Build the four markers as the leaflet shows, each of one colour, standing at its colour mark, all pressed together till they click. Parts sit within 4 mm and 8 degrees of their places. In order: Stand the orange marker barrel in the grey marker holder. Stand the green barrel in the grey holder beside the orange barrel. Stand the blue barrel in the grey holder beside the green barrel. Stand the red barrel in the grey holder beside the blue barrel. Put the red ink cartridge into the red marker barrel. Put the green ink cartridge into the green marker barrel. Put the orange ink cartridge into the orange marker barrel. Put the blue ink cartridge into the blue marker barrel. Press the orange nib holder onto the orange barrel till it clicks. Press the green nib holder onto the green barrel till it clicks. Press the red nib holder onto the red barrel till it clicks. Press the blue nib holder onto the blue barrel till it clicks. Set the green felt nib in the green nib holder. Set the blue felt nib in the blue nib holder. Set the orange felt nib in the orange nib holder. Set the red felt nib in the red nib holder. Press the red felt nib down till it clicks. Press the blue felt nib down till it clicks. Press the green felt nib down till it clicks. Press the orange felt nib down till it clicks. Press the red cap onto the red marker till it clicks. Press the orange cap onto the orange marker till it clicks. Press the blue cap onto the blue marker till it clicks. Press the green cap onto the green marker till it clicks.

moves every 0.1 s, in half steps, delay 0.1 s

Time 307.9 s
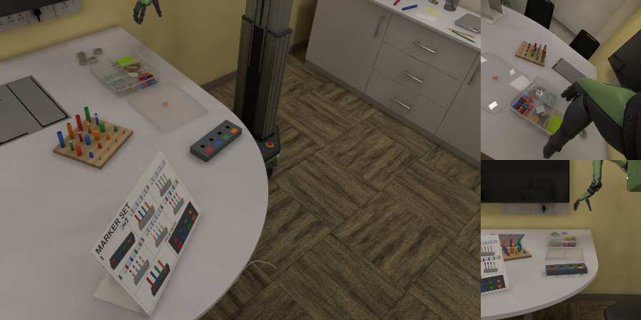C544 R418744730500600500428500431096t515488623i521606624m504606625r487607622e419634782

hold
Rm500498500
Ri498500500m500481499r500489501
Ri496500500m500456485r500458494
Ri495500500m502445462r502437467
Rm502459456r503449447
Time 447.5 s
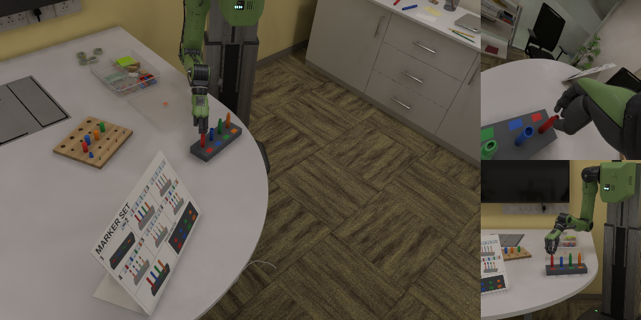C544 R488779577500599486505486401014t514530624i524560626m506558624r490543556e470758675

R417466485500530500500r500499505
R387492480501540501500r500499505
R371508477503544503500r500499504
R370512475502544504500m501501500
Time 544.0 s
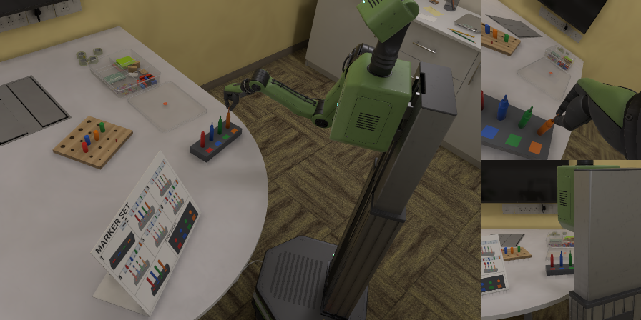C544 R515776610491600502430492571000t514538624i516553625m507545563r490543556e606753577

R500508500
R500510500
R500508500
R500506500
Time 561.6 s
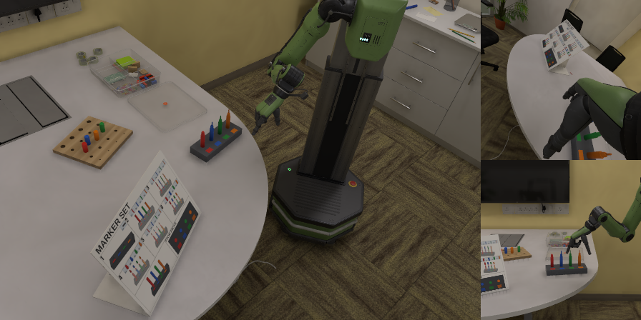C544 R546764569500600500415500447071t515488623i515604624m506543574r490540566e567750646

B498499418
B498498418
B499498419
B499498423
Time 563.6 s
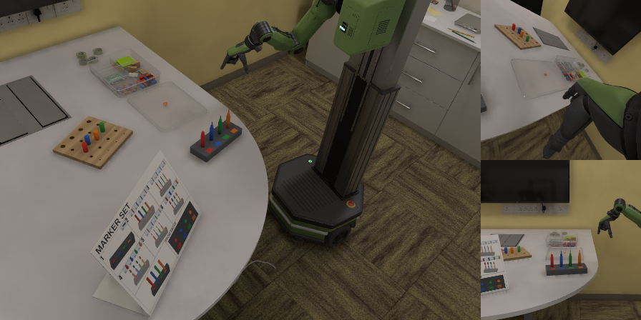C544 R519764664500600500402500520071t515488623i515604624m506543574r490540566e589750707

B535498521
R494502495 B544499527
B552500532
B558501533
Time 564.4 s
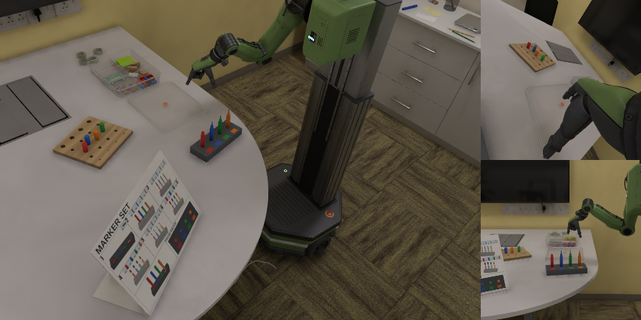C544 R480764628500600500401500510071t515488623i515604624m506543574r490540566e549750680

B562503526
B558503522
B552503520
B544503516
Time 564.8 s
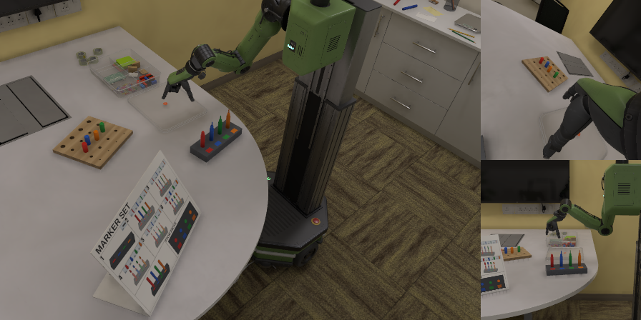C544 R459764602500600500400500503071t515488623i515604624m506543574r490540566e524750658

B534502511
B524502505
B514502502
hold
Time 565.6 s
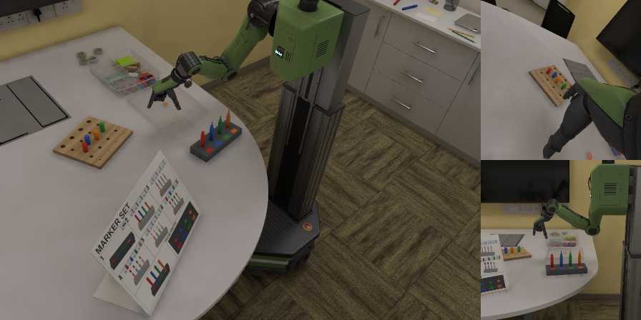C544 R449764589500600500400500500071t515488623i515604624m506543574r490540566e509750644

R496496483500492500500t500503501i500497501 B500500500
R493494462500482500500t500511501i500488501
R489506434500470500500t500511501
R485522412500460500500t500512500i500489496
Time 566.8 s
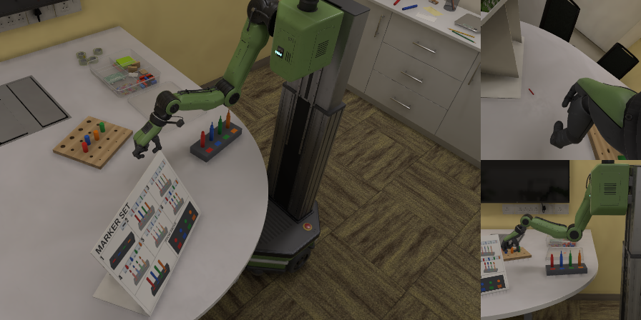C544 R439785535500600501422501438019t517522607i517569608m506543574r490540566e510752602

R484562400499482501500t500498500i500498500m499500500r500501500
R485560412499484501500t500502500r500501500
R489558428499490501500t500501500i500500501r500500501
R491554444499494501500t500504499i500497499m501500498r500500499
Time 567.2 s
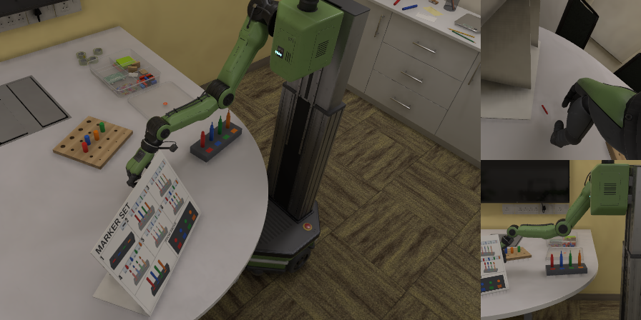C544 R436798514500600501431501428018t517523606i517568607m506543574r490541566e504743585

R494544468499496501500t500501500i500499500m501500500r500499500
R498532487t500502500i500497499r500500499
R500522497i500501501r500500501
R500510500
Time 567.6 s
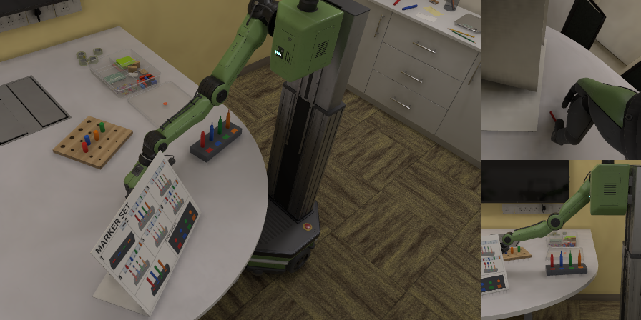C544 R435807508500600500433500426014t517525606i517566607m507543574r490540566e497733577

R500504500
hold
hold
hold
R500506500e500506500
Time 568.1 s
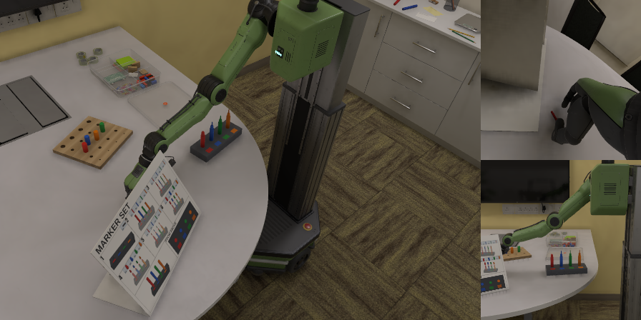C544 R435808508500600500433500426014t517526606i517568608m507543574r490540566e496732576

R500518500e500518500
R500526500e500526500
R500520500e500522500
Re500510500
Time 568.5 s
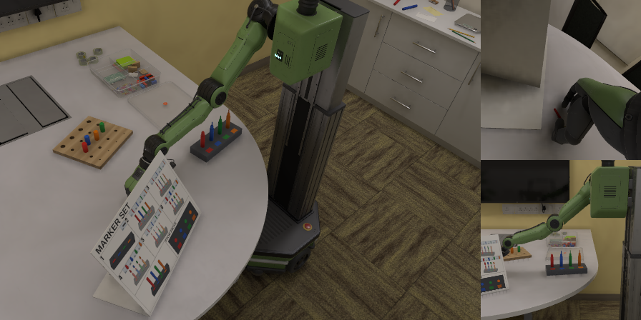C544 R435812508500600500433500426014t517526606i517568608m507543574r490540566e496735576

R500500500
hold
hold
R501502499
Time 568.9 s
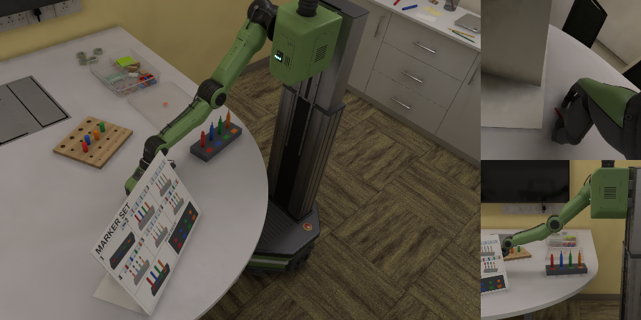C544 R435812508500600500433500426014t517526606i517568608m507543574r490540566e496736576

R504502498
R504504498
R503504500
hold
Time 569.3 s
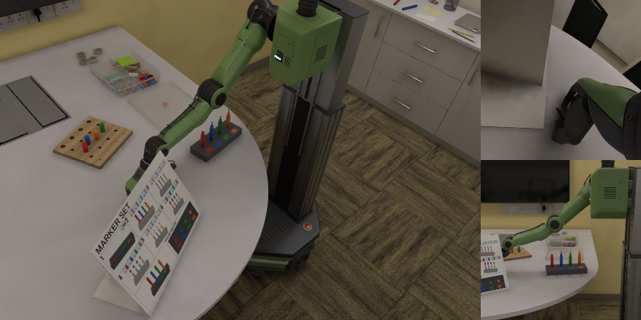C544 R435813508500600500433500426014t517526606i517568608m507543574r490540566e497736576

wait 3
R500502500
hold
R500500500
hold
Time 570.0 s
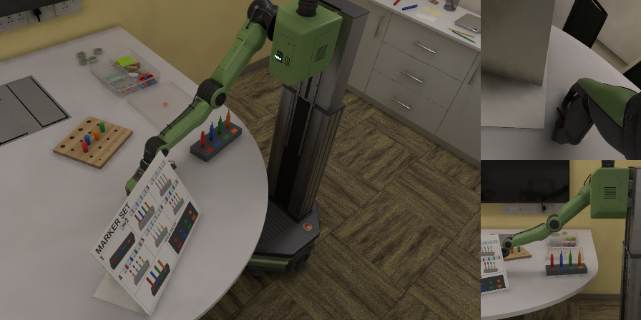C544 R435813508500600500433500426014t517526606i517568608m507543574r490540566e496736576

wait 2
Rt501505500i500495500
hold
Ri501495500
Ri501495500
Rt500501500i501495500
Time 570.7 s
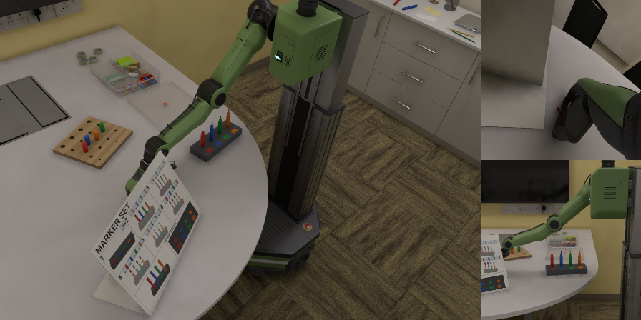C544 R435813508500600500433500426007t517531606i518563608m507543574r490540566e496736576

Rt500502500i500495500
Rt500503500i500495500
Rt500504500i500495500
Rt500504500i501495500
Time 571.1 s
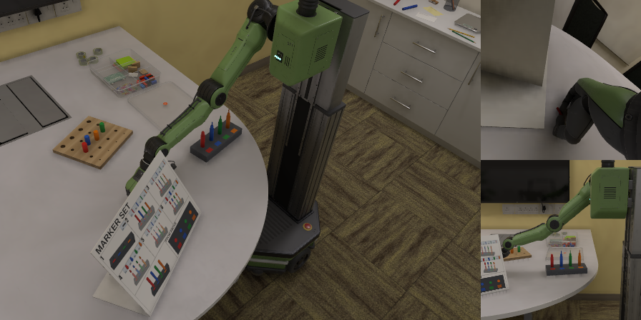C544 R435813508500600500433500426002t517533606i518557608m507543574r490540566e496736576

Rt500503500i501495500
Rt500503500
Rt500503500
Rt500500499i500498498r500500499
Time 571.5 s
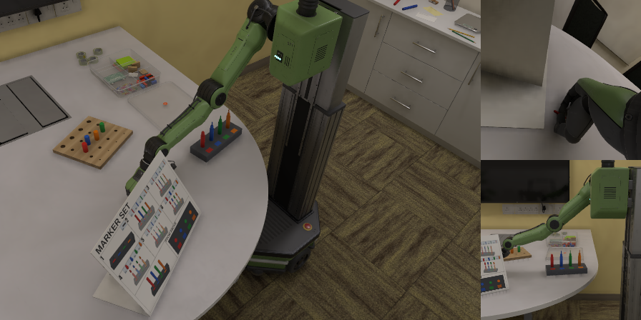C544 R435813508500600500433500426000t517536607i519552608m507543574r490540566e496736576

Rt500502498i500496497m500500497r500500497
hold
Rt501504498i501495498m500500497r500500497
Rm500500497r500500497
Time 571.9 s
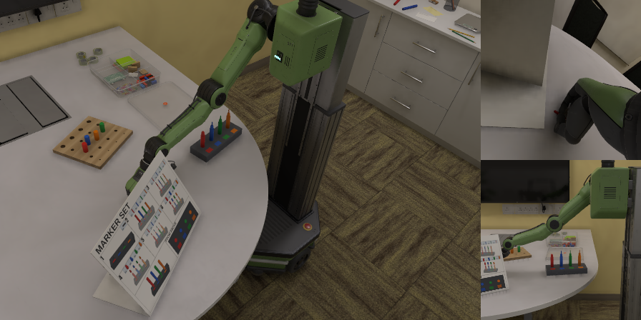C544 R435813508500600500433500426000t517536606i519551608m507543572r490541564e496736576

Ri501496498m500500497r500500497
Rm500500497r500500497
R500498500
R500494500501500499500t500505498m500500497r500501498
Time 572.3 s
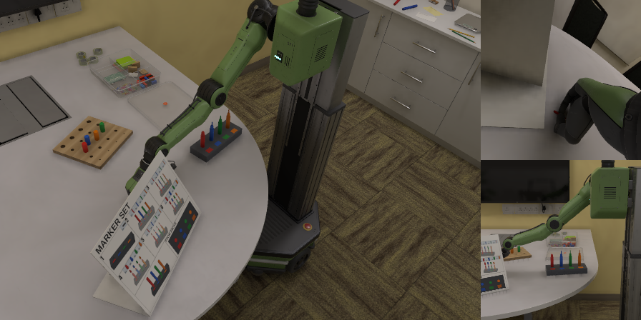C544 R435813508500600500433500426000t518536606i520551608m507543568r490541560e496736576

R500490500
R500486500
R501486501m500501499r500501498
R500484500
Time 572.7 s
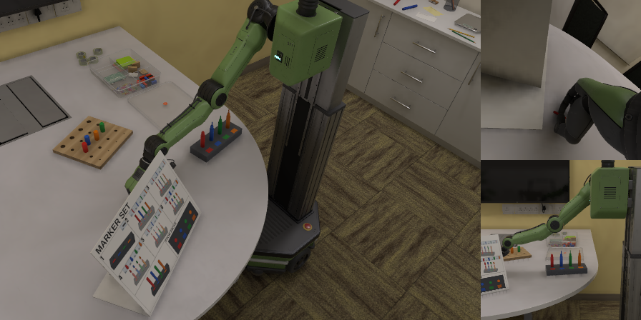C544 R435811508501600500433501426000t517536607i520551608m507543565r490541559e497737577

R500488500
R501494499
hold
hold
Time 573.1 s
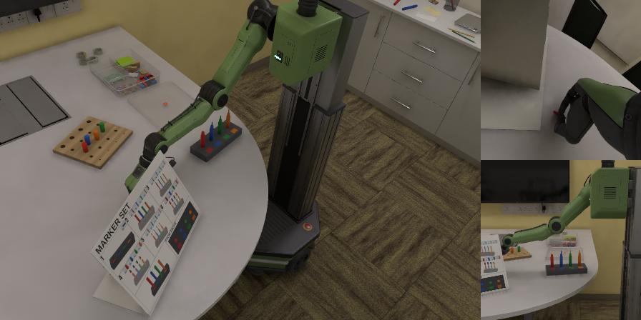C544 R436809508501600500433501426000t517536607i520551608m507544565r490542557e498738577

hold
R485488514500504500500
R469476526500506503500
R459464531504498511500
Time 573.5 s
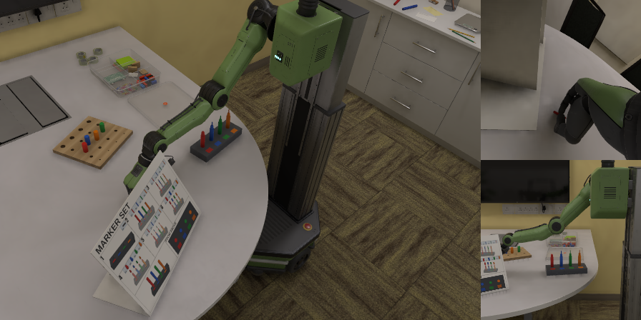C544 R433807510500600500431500427000t517536607i520551608m507544565r490542557e498739578

R455456530506488521500
R460458521508478531500
R472468513508470536500
R479472508510468541500
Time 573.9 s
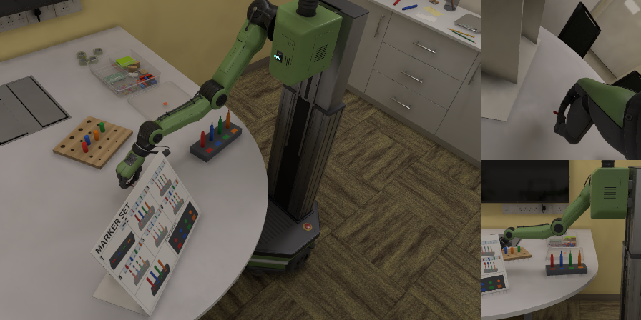C544 R424798515482598503441492420000t517536607i520551608m507544565r490542557e498742583

R481474507508470542500
R482474505508472542500
R485476505507474544500
R486476504507476546500
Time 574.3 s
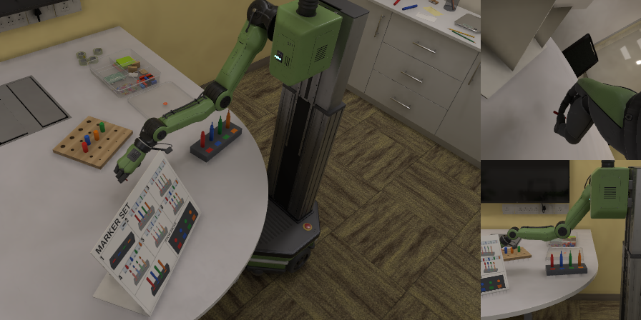C544 R419792516451587502465483408000t517536607i520551608m507544565r490542557e501746587

R487476502507478546500
R486476501506482548500
R486476501507484549500
R486474501510486549500
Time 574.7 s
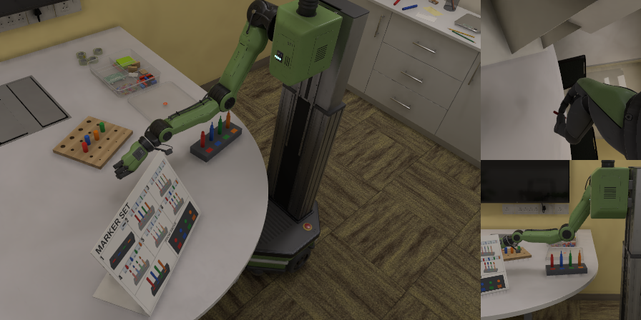C544 R415786516424564496487479403000t517536607i520551608m507544565r490542557e506751591

R487474499510488549500
R486470498510490549500
R486466498512492550500
R486458498513494549500
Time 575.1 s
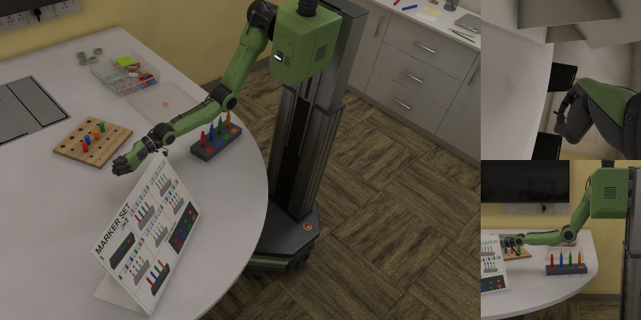C544 R411778516406532493502485401000t517536607i520551608m507544565r490542557e508752592

R487450497513496543500
R490450496509498529500
R494460498505500515500
R497476500502500507500
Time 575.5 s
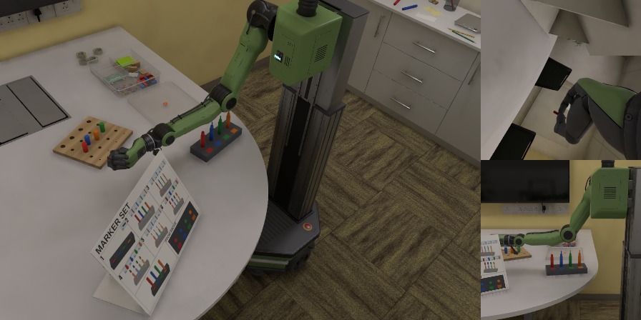C544 R408767515401506492507494400000t517536607i520551608m507544565r490542557e507752592

hold
hold
hold
B500500498
B500500491
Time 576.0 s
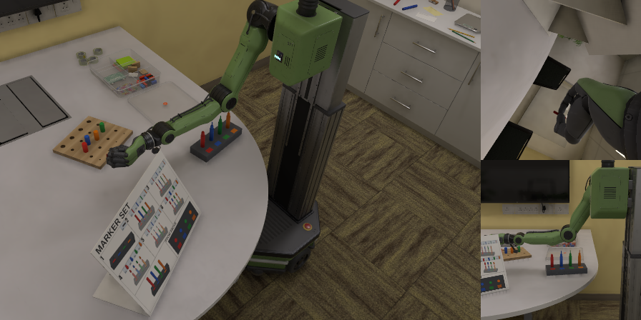C544 R408765515400505492507495400000t517536607i520551608m507544565r490542557e507752592

B500500480
B500500469
R500500503 B500500459
R500500503 B500500450
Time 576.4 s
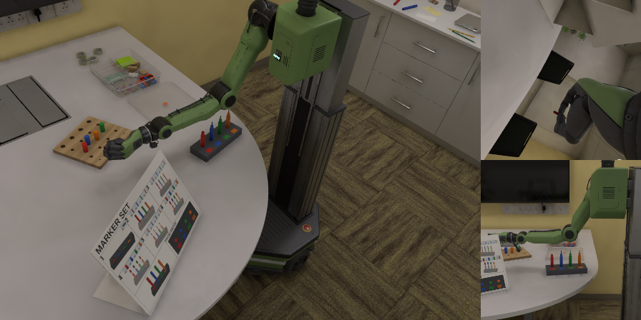C544 R402765528400505499500495400000t517536607i520551608m507544565r490542557e507752596

B500500443
B500500436
R499498501 B500500430
B500500426
